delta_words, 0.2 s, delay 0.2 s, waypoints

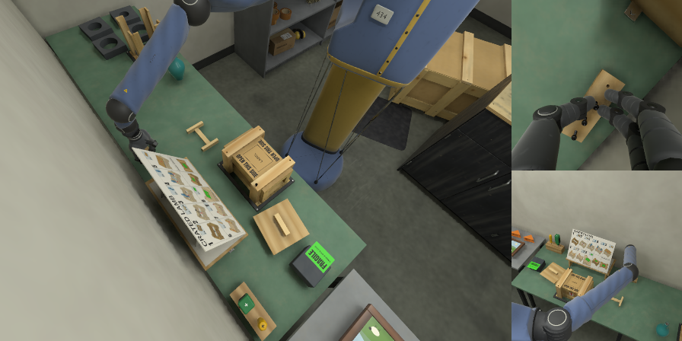R -447 1006 539, 0 100 1, -31 1 -95, 8, tips 0 -14 176, 15 22 178, -15 12 178. Base. Camera 1059, 6 90 43, 100 -6 0

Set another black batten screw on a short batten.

R left 1 up 17 tipaway 0 close 2t500500499i500500500m500497499 B500500500
